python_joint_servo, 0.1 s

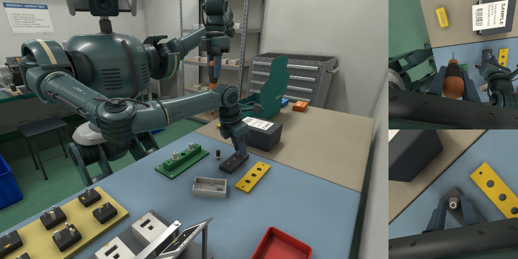R joints 75 -5 -81 69 -112 75 12, 488 160 39, 16 29 -94, 87 -49 0, 29. L joints 137 57 -107 123 -57 96 134, 326 219 265, 0 -1 -100, 94 -34 0, 29. Torso joints 344. Base. Camera 775 -405 413, -59 68 -43, 76 65 -1
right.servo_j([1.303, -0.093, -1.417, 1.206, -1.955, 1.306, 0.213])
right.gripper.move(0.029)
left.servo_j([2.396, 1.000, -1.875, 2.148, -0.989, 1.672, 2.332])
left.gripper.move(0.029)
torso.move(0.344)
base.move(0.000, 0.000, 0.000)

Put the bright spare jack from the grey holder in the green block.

right.gripper.move(0.000)
left.gripper.move(0.000)
